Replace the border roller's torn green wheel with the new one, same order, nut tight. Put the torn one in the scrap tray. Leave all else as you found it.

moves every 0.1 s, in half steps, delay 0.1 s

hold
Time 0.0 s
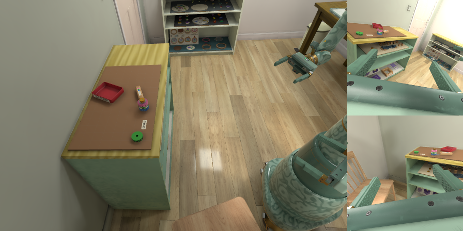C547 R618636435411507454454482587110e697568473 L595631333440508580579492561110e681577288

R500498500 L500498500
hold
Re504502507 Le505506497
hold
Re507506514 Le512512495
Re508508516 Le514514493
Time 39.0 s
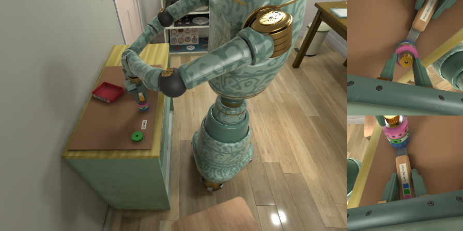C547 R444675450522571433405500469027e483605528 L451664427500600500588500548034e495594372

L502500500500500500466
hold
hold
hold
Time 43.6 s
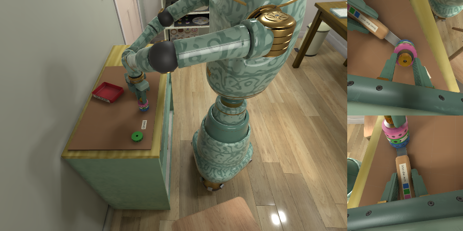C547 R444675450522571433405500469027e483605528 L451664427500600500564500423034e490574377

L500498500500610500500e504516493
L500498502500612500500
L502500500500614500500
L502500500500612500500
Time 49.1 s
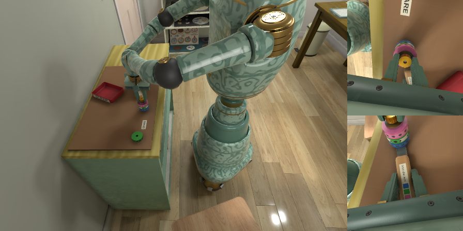C547 R444675450522570432405500469027e483605528 L451663427500600500400500506024e492585372

L500494498500394500500
L500494498500392500500
L500496498500390500500
L500494498500390500500
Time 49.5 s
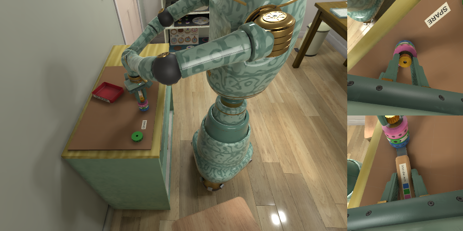C547 R444675450522570432405500469027e483605528 L451663427500600500425500434024e491582373

L500494498500392500500e494476507
L500494498500392500500
L500494498500390500500
L501494496500390500500
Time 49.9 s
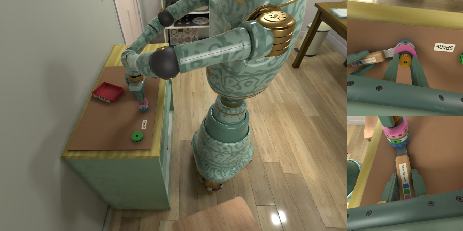C547 R444675450522570432405501469027e483605528 L451663427500600500495500400024e490578375

L501494496500392500500
L501496496500392500500e496474509
L502500499498392500500
L501500496498390500500
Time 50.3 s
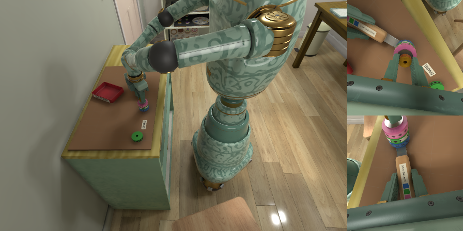C547 R444675450522571433405500470027e483605528 L451662427500600501568500426024e490573376

L501498496498390500500
L501498496498396500500
L503498497498436501500
L501500496498476501500
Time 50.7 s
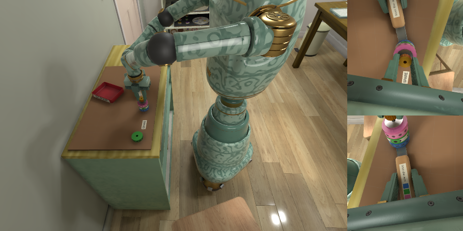C547 R444675450522571433405500470027e483605528 L451662427500600501600500493024e489569379

hold
hold
L501494496
L501488496
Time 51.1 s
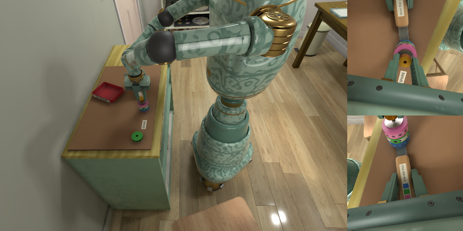C547 R444675450522571433405500470027e483605528 L451662427500600500600500498024e489568379

L501484496
L504486501500508500500
L501492502500542500500
L502498500500580500500e500514492
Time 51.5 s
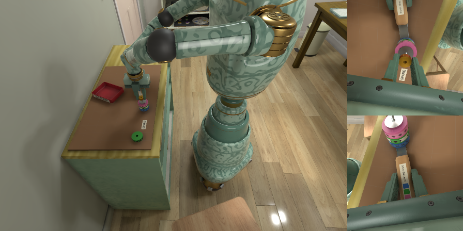C547 R444675450522571433405500469027e483605528 L451660427500600500599500485024e489567378

L502500500502602499500
L502498500502604499500
L502498500500602500500
L502498499500604502500
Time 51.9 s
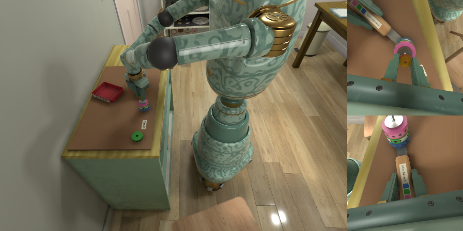C547 R444675450522571433405500469027e483605528 L451660427500600500570500429024e490570376

L502498500500604500500e501518494
L502500500500604500500
L500500500500602500500
L500500500500604500500
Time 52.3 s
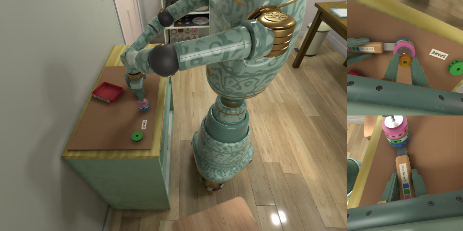C547 R444675450522571433405500469027e483605528 L451660427500600500501500400024e490575374

L500498500500604500500
L502498500500602500500e503512495
L502498500502604500500
L502498500500604500500
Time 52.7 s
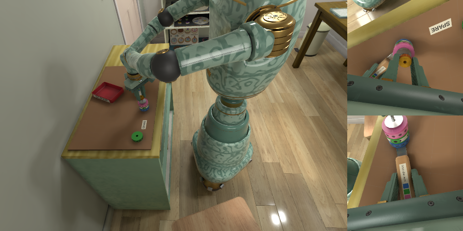C547 R444675450522571433405500469027e483605528 L451660427500600500432500426024e491579372

L502500500500604500500
L500498500500602502500
L500498500501604502500
L502498500500604500500e502508499
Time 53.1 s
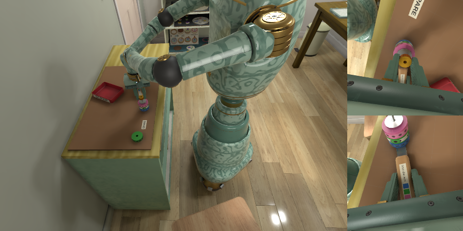C547 R444675450522571433405500469027e483605528 L451660427500600500400500494024e492583371

L502500500500604500500
L500496500500596500500
L500492498500566500500
L499486498500534500500
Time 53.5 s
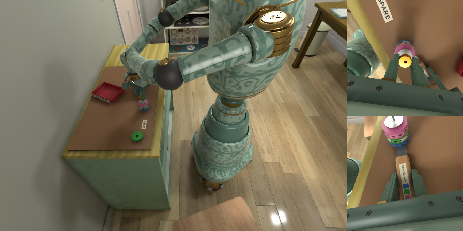C547 R444675450522571433405500469027e483605528 L451659426500600500421500561024e493585371

L490494489500518500500
L482506481500518500500
L469520467500526500500
L460526461501532502500
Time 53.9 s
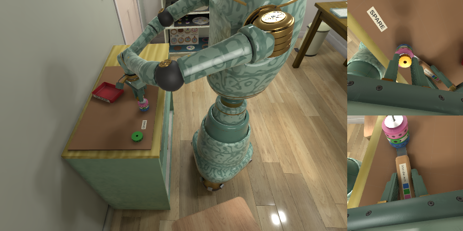C547 R444675450522571433405500469027e483605528 L448659424501600500432501573024e493586370

L455534456501536502500
L455538456500536502500
L467546467500536502500
L478550480500536502500
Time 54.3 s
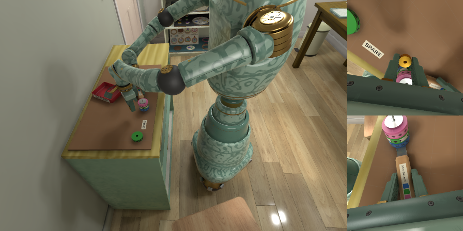C547 R444675450522571433405500469027e483605528 L438667414501600500453500588024e494591372

L490546489500530502500
L497536497500520502500
L500526500500512502500
L501518502500506500500
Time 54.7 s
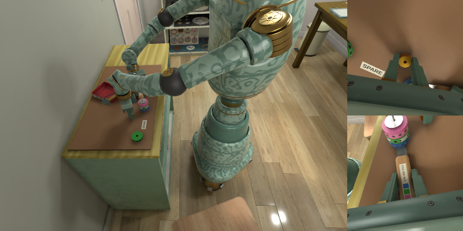C547 R444675450522571433405500469027e483605528 L436676412500600500471500596024e495597377

L502510500500502500500
L502504500500500500514
hold
hold
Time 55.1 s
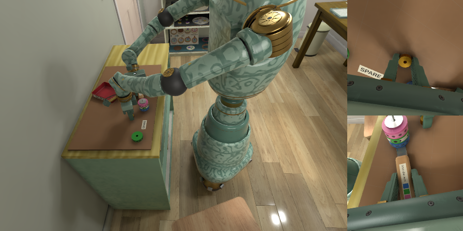C547 R444675450522571433405500469027e483605528 L437679412500600500472500596038e496599379

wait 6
L502498500
hold
hold
hold
L500490500
L500482500500502502500
L500480500500504506500
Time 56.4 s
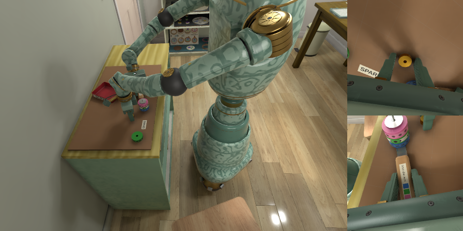C547 R444675450522571433405500469027e483605528 L437678413500600500472500596038e496598379

L500480500501508511500
L498474500500512516500e500480457
L496468501500516523533
L502466507501520527500
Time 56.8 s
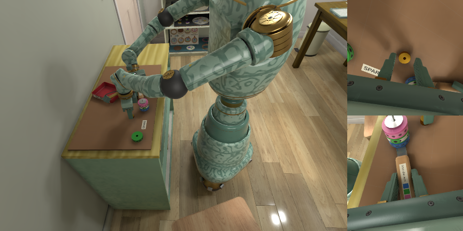C547 R444675450522571433405500469027e483605528 L436673413492600500478498598038e496596372

L511466513501522529500
L519472521501522529500
L524476527502522532500
L530480530502522532500
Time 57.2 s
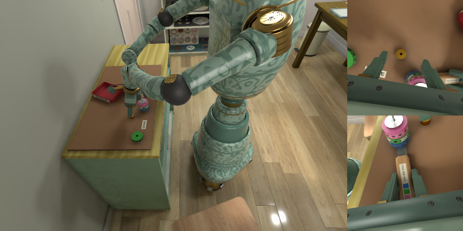C547 R444675450522571433405500469027e483605528 L438667415472596503494495600071e498593361

L532480531501522529500
L530480530501522529500
L530482530500522531500
L528482528501520529500
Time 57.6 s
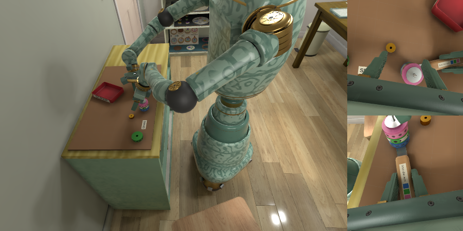C547 R444675450522571433405500469027e483605528 L444662422452587510512495599071e501594354

L526482527501520527500
L517490521502518523500
L513500516501514521500
L507508506500510515500
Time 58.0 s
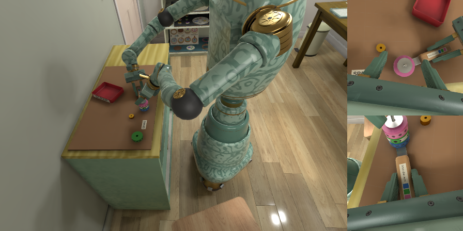C547 R444675450522571433405500469027e483605528 L448659427438576519526498596071e505597351

L501508502501506511500
L500506500500504506500
hold
hold
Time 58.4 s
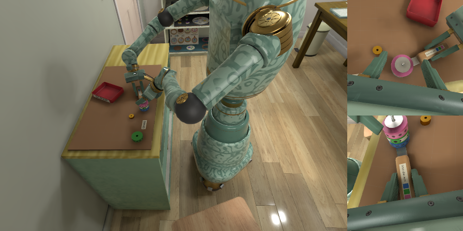C547 R444675450522571433405500469027e483605528 L449661428433571522532500595071e507600350

hold
L500512500500500500494
L500526498
L502530499
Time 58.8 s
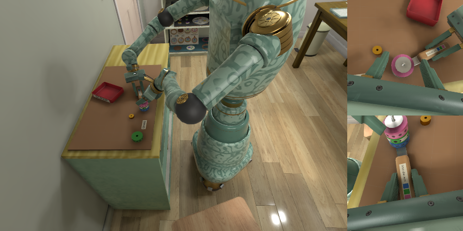C547 R444675450522571433405500469027e483605528 L449663428433571523532500595065e507601350

L502526499
L502514500
hold
hold
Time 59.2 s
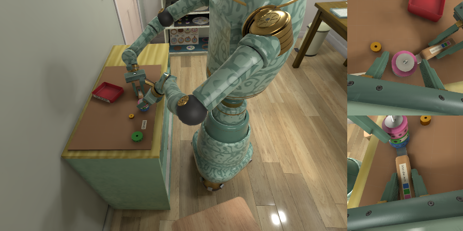C547 R444675450522571433405500469027e483605528 L449667428433571523532500595065e508604351

L502498500500500500480
hold
hold
hold
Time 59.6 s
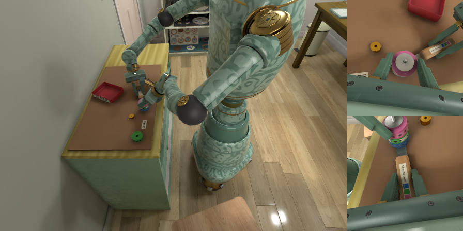C547 R444675450522571433405500469027e483605528 L449667428433571523532500595050e508604351

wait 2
L500486498
L500472498
L500458500
L500452500500498500500
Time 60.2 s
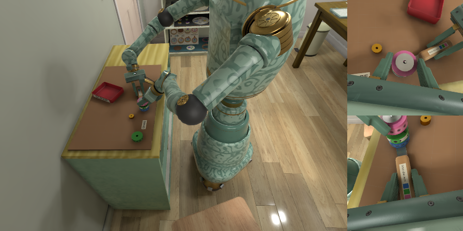C547 R444675450522571433405500469027e483605528 L449664428433571523532500595050e508602350

L502454492500496500500
L500460482500494500500
L501474463500494500500
L499486446500492500500
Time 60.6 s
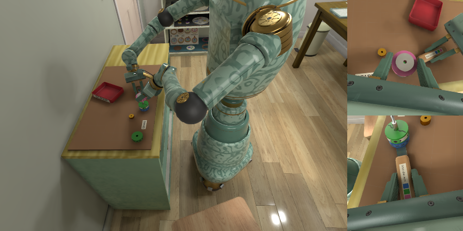C547 R444675450522571433405500469027e483605528 L449655425432571520529500596050e507598348

L499498430500490500500
L500506419500490500500
L501520424500488500500
L501534436500488500500
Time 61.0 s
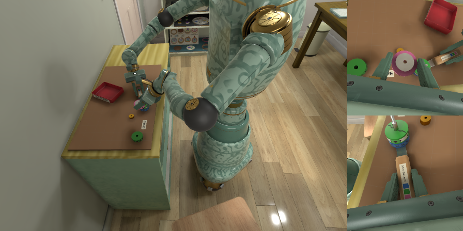C547 R444675450522571433405500469027e483605528 L449655410431571516522500597050e513595339

L501552455500488500500
L501564469500488500500
L502566484500490502500
L501558494500492502500
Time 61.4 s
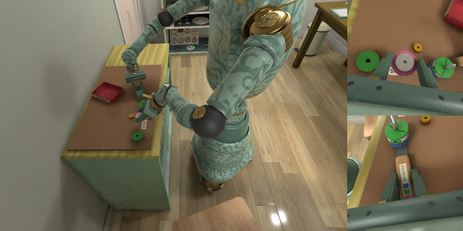C547 R444675450522571433405500469027e483605528 L449667401430571510514500599050e518599336

L502544500500494500500
L502528500
L502512500
L502504500500500500515
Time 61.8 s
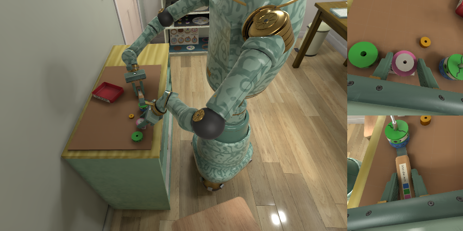C547 R444675450522571433405500469027e483605528 L449676400430571507510500599050e519605339

hold
hold
hold
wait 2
R502498500498500500521 L500484498
